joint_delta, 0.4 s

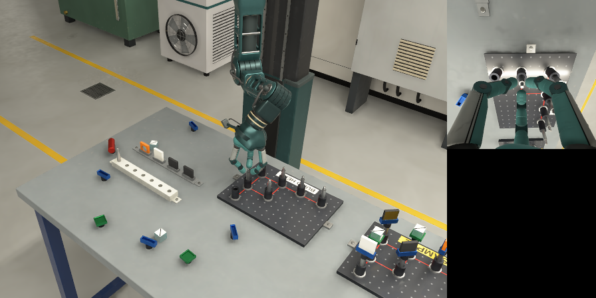R joints -55 -5 113 -40 -101 -106, 289 181 938, -2 -1 -100, -87 49 2, 17, tips 0 -17 151, 15 9 152, -14 8 152. Torso joints 832. Base. Camera 1156 784 1768, -63 -51 -59, -64 77 2

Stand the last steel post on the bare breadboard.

R580484587501487405508t500496501i504502500m497502500 B500500500
